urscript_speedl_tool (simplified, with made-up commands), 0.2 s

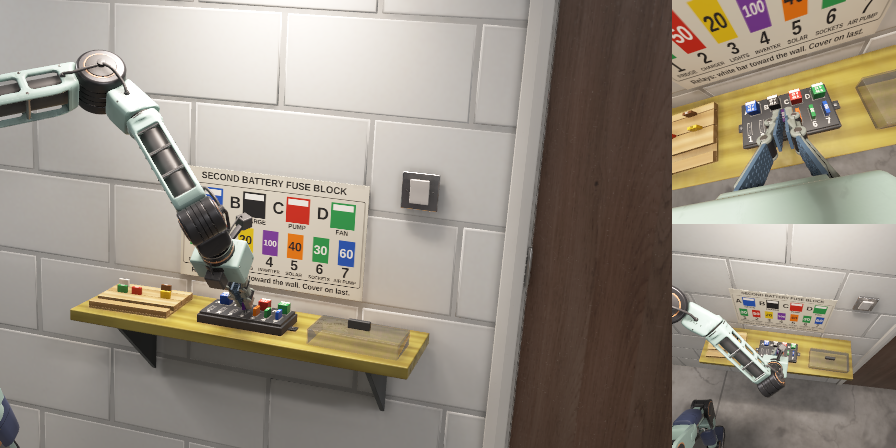R -150 558 1648, 21 71 67, 95 0 -30, 5. Base. Camera 1355, 1 23 97, 100 -6 0

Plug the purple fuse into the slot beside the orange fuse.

speedl(in_tool([-0.014, -0.001, 0.011, 0.00, 0.00, 0.00]), a=5)
rq_move(255)
set_base([0.000, 0.000, 0.00])
